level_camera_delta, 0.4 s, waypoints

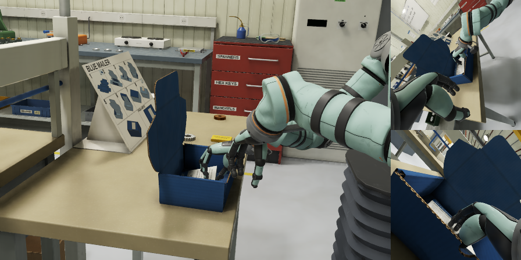R 57 416 980, -30 95 7, -93 -31 20, 16, tips 11 20 105, 21 47 105, 3 50 105. L 113 314 744, -1 100 0, 49 0 -87, 40, tips 12 -13 105, 18 -66 105, 3 -66 105. Base. Camera 1255, 1 29 96, 100 -4 0

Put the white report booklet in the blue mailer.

R507509498494500473515t502498498i498514500m501511500 L500500500500500500501t500500500i500501501m500500500 B500500500
